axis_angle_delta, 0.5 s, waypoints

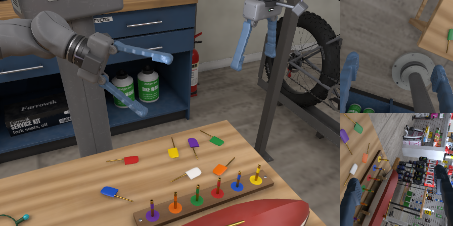R 542 -17 201, 68 62 -39, 17 39 90, 124. L 546 308 178, 0 0 -100, 0 -100 0, 124. Camera 1018 -319 532, -66 48 -58, 59 81 0

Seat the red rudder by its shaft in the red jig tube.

right position: -0.1 -7.7 -10.2; rotation: -0.06 0.72 -0.69 48.0
left position: 0.0 0.0 0.0; rotation: -0.99 0.11 -0.07 0.1
